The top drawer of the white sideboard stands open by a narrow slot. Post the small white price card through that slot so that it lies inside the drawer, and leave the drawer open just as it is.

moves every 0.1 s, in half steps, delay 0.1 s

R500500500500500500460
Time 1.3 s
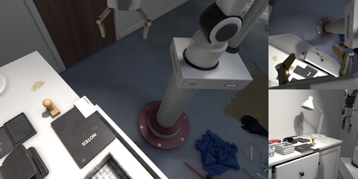C555 R493591374500600500600500500144

R495510491499498498460
R484524478500494494460
R472546459501488489500
R460568441503484484460
R454586429503480482460
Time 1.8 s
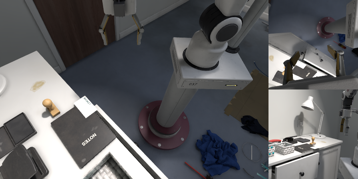C555 R490595370504600501600496504104

R450596423502480480460
R455588432504476492460
R465566450503472510460
R476544466502468527466
R482530476500466534500
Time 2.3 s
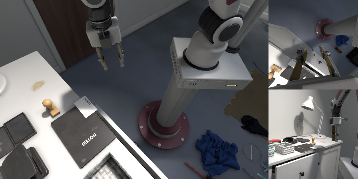C555 R482612356510599505597490520049

R483526480499466536500
R483524480499466536500
R485522480497466537500
R485522480494464535500
R485522480493464536500
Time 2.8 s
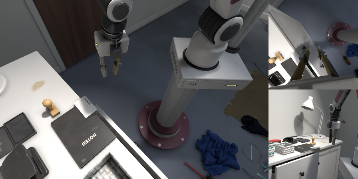C555 R478618352481598503588516545034

R483520480490464535500
R485520480486466534500
R485520480484468535500
R485522480481468533500
R484522478477470533500
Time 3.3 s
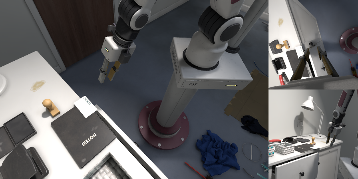C555 R475622348461591489570537561034

R486522475472472530500
R486520475467474527500
R486520475464476526500
R486518475462480525500
R486516475459484524500
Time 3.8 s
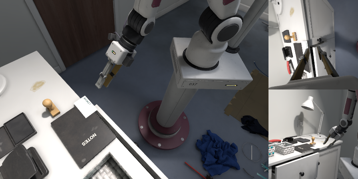C555 R472627343448575460546565561034

R486514477457486522500
R486512481456488520500
R486510483459492517500
R489506485464494513500
R492504488472496511500
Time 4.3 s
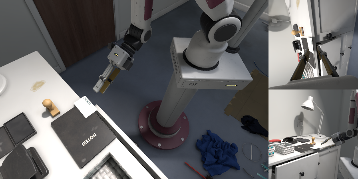C555 R469630339443555439534583544034

R496504493480496509500
R497502497
hold
R499500498498500501500
hold
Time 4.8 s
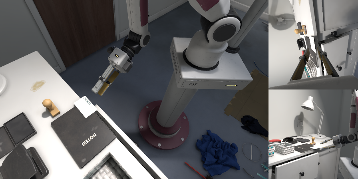C555 R468630338442545432529589535034

R500500500
R500502500
R497506497498502501500
R493512492495504504500
R489518485490506509500
R488522481486508515500
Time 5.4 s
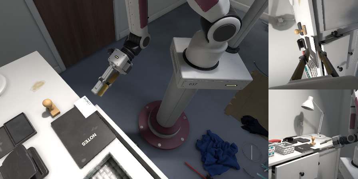C555 R468631337441543432529590533034

R490522480481510519500
R488518483479512519500
R489512485481512519500
R487508485484510516500
R484504484
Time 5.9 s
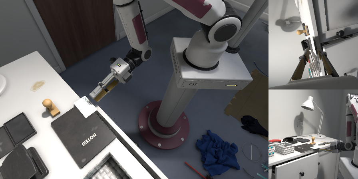C555 R465635333431526432518597518034

R482502483
R482500483
R482500485
R485500486
R490500488
